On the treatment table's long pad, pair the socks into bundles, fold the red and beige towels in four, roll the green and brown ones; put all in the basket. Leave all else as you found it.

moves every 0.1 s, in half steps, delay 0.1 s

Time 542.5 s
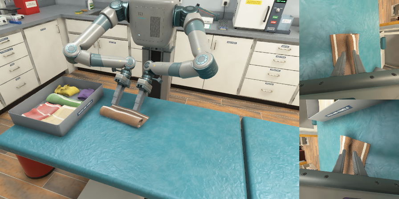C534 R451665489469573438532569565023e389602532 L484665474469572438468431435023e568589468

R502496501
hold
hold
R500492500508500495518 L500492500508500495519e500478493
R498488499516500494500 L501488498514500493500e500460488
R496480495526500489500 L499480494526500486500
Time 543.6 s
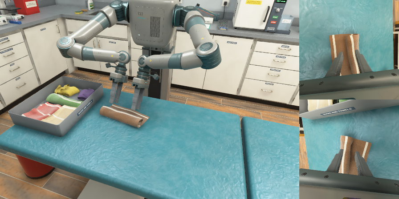C534 R450660486481591463540542581041e382591532 L483660471482591462459458419042e568572463

R494486484543500478500 L493486486544500481500
R494490484543500478500 L490490482544500481500
R493494481543500478500 L490492479544500481500
R493494478542500479500 L489494476544500481500
R493494474542500479500 L489494474544500481500e449490498
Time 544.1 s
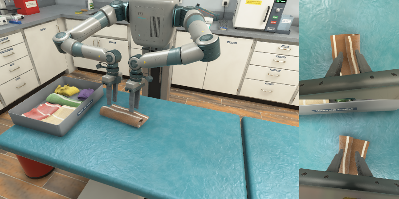C534 R448659483495600492544510589041e379586532 L481659467496599491455490411042e564565462

R491496473542500479500e519490479 L487494472544500481500e441502502
R491498470543500478500e528494475 L485496469542500479500
R487500468542500479500 L483500467542500479500
R486514462540500478500 L481514464541500481500
R483530460539500480500 L480530461540500483500
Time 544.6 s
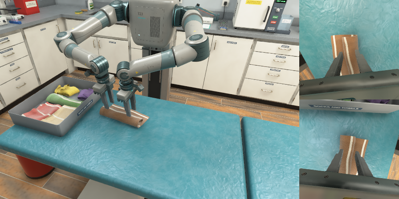C534 R446659477508598518543480588041e383585528 L478658461509598517456520412042e554566463

R486548470533500483500 L485548471533500486500
R492560483522502488500 L494562484525500487500
R500564500513502494500 L502564501
R507560512 L508562513
R509544515 L507544514
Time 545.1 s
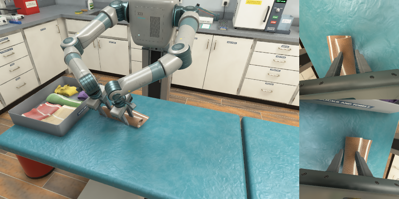C534 R444669472518591536541459582041e393590523 L476669456518591536459541418042e537577467

R505526510
L504510505
L503504502500500500500
hold
hold
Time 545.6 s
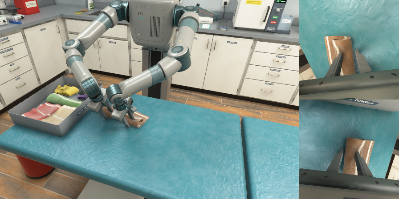C534 R445673474518591536541459582041e395594523 L477673458518591536459541418042e537581468

R501502503500500500495 L503502502500500500495
hold
R501500503500500500495 L502500501500500500495
L502500501
R499502502500500500495 L502500501497500501495
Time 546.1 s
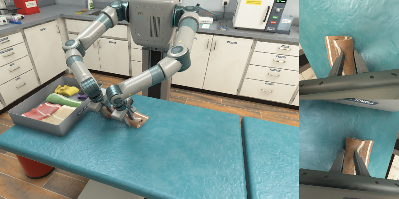C534 R445673474518591537541459582032e395594523 L477673458519591537459541419033e536581468

L502502501
R500502500499500502495 L503502499497500501495
hold
R499502502499500502495 L503502499500500500495
hold
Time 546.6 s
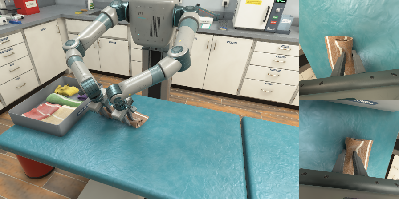C534 R445673474518591537541459582022e395594523 L477673458518591537459541419020e536581468

R501504503500500500495 L502502501500500500495
hold
R499504502499500502495 L503502499497500501495
hold
L503502499497500501497
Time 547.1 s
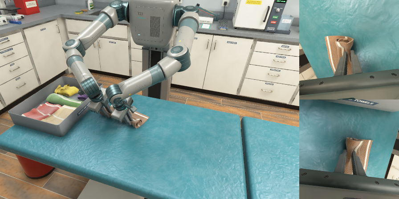C534 R445673474518591537541459582019e395594523 L477673458518591537459541419012e536581468

hold
R499506502499500502495 L503502499500500500497
hold
R499506502497500501505
hold
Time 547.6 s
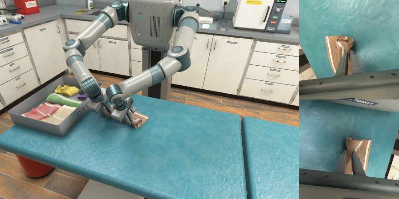C534 R445673474518591537541459582017e395594523 L477673458518591537459541419009e536581468

L503504499498500499497
L503504499498500499505
L502502501498500499505
hold
L504502500
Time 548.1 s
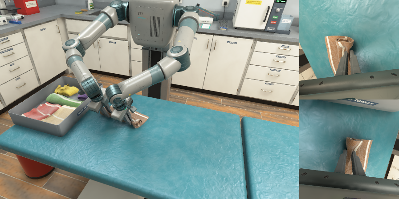C534 R445672474518591537540459582017e395594523 L477673458519591537459541418008e536581469

L504502500499500502500
hold
hold
hold
R497500498492500505500 L499496497491498503500e507486493
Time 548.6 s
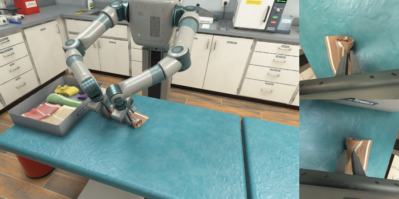C534 R445672474518591537540459582017e395594523 L477673458518591537459541418008e537581468

R494494494485500509500 L498490492484498506500
R494484491471498515505e467478510 L496478488472498513500
R492476490462498518500e456470517 L496472488463498517500
R494470494458498521505 L498464492458498521500
R497468498455498521500 L501464498456498519500
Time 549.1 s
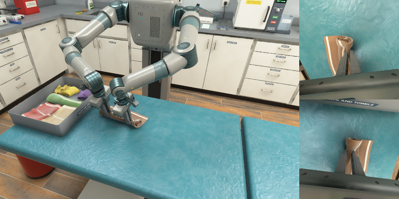C534 R444670472511597523542475587015e390591525 L476670456512597522458525413007e543576466

R501468503456498519505 L502466504457498522505
R502472504456500519500 L503470507457500522500
R505474510456500519500 L506474513457500522500
R508478517455500521505 L508478517456500519500
R511484524455500521500 L511482526456500519500e537482498
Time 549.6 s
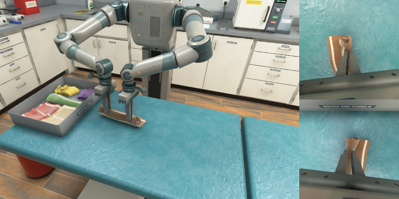C534 R444665473496600493543508590014e382586530 L477664456497600493457492410007e557567463

R513488528455500521500 L514486530456500519500
R514492530456500519505 L514490533455502521500
R515494531456500519500e508522503 L516494534455500521505
R515496531456500519500 L515496536455500521500
R516498534455500521505 L515498536455500521500
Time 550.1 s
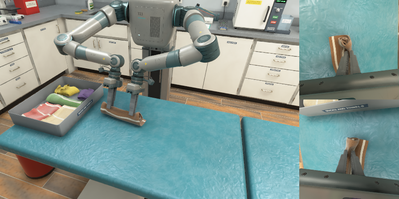C534 R447663478482592464539540583013e380589532 L479662462483592464460460417007e564566463

R515504536455500521500 L517506537455500521500
R518512538454500520500 L515512539455500521500
R520520539454500520500 L519522541454500520500
R519526541456500519505 L517528544455500521500e485604526
R518528538460500517500 L516532541459500519500
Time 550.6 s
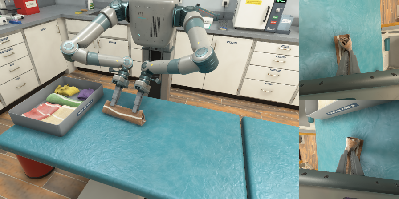C534 R450666485471573439531568566012e386599532 L483665469471574439468432434006e566580465

R516528534467500514505 L514530538467500517500e495596533
R511520524 L510522525479500510500e501570527
R506510513490500505505
hold
hold
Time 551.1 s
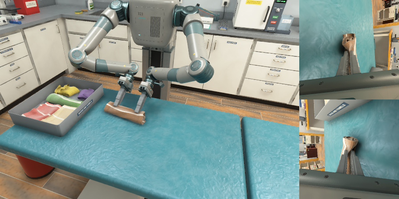C534 R453670490465559427525581553011e394610533 L485670475465559427475419447006e565597470

hold
hold
R498498496 L499496494
R497496491501500498500 L496496488501500498500
R493496486503502499500e492484495 L492496483
R491498485e493484493 L490498479503500499500
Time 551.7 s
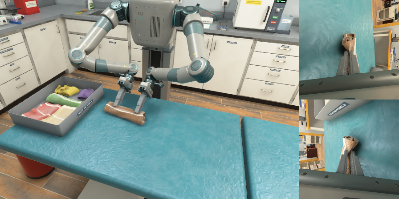C534 R452670489466559427525581554011e394610533 L485670474465559427474419447006e565597470

R491500485 L490500479
R493502486501500498500 L491502480
L494502487
hold
hold
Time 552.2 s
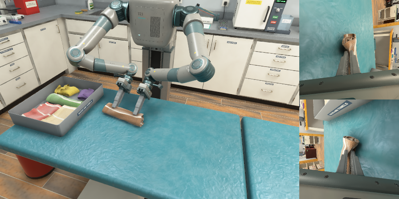C534 R451670486466560428526580554011e392607533 L483670470465560428474420446006e566595469

hold
R499498502507500497519 L500496500507500497524
R499496502513500494500 L501494503512500493500
L501494503512500493500
hold
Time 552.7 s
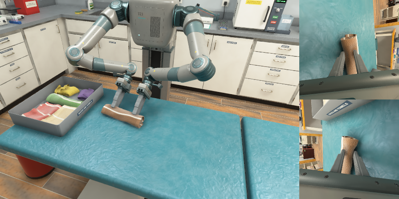C534 R451670486467564431528577558030e391606533 L483670470467564431472423442030e566593469

hold
hold
hold
R503498507 L501498506
R506498513 L504498512
R509498520 L507498519
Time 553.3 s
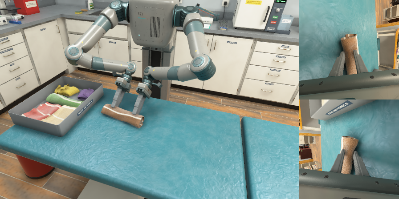C534 R451670486467565432528576559030e391606533 L483670470468565432472424441030e566592468

R511498524 L511498524
R511498526503500499500 L511498526503500499500
R513498528507500497500 L513498528507500497500e500498500
R513496528509500497500 L511496526509500497500e499490497
R511496526510500495500 L511496526510500495500
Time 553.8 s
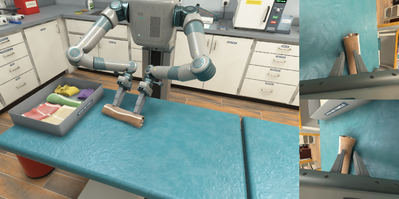C534 R453669491468567433529574560030e392608533 L485669474468567433471426440030e566593469

R511496524510500495500 L510496525510500495500
R509496520508500495500 L509496520509500497500
R506498513507500497500
R503498507
L501498503501500498500
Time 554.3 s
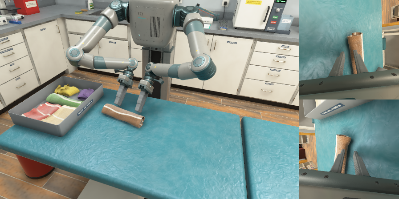C534 R455669494470572437531570565030e392608534 L487669478470572437469430435030e567592468

hold
hold
hold
R495496492497502501514 L494494491497502501514
R492492483496504502500e500490493 L490492479496502502500
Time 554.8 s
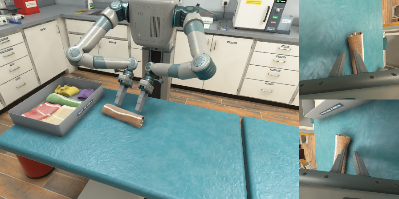C534 R455669494470572437531569565030e392608534 L487669478470572437469431435031e567591468

R486492474496504502500e495484492 L485492469496502502500
R485494469496502502500e493482493 L484496466496502502500
R484498466e488482497 L483498463
R482500465496500502500e487484499 L485500464496500502500
R486500474497500501500 L489498474
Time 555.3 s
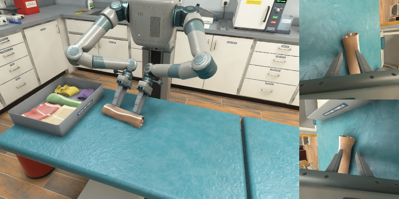C534 R452668489468570436531571563044e390605532 L484668472468570436469429437044e567589467

hold
hold
L500498500
hold
hold
R502498501500500500495 L502498501500500500495
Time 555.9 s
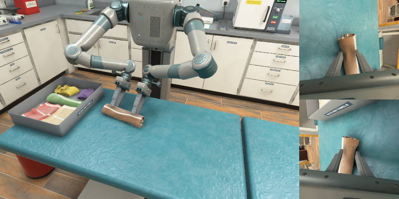C534 R451669486468570436531572562044e390604533 L482668469468569435469428438044e567588467

hold
R502498501500500500495 L501498503500500500495
hold
R499498502500500500495 L499498502500500500495
hold
